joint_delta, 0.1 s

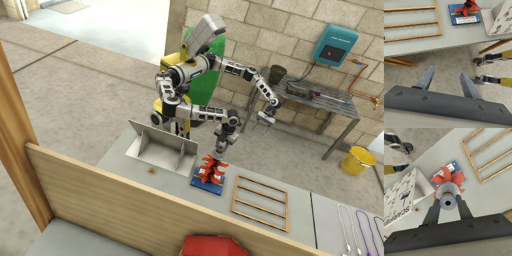R joints 102 43 -98 80 -81 92 -56, 519 -255 305, 0 0 -100, 100 5 0, 38. L joints 87 32 -97 59 -59 70 -70, 576 145 219, -1 -50 -87, -100 1 0, 60. Torso joints 469. Base. Camera 812 -1104 1169, -37 65 -66, 76 62 18

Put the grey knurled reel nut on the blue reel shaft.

R500500499499500500535490 L500500500499500500500500 B500500500
